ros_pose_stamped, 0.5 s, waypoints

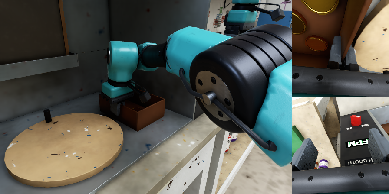R 614 -303 255, 0 0 -100, 0 100 0, 94. L 845 18 42, 17 1 -99, -5 100 0, 4. Camera 369 362 346, 64 -65 -40, -71 -71 2
right_pose: {position: {x: 0.6144, y: -0.3026, z: 0.2547}, orientation: {x: 0.000, y: 1.000, z: 0.000, w: 0.000}}
right_gripper: {position: 0.0940}
left_pose: {position: {x: 0.8449, y: 0.0175, z: 0.0425}, orientation: {x: -0.023, y: 0.996, z: 0.002, w: 0.085}}
left_gripper: {position: 0.0038}

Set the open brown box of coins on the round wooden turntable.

left_pose: {position: {x: 0.8448, y: 0.0173, z: 0.0781}, orientation: {x: -0.022, y: 0.996, z: 0.003, w: 0.085}}
left_gripper: {position: 0.0003}
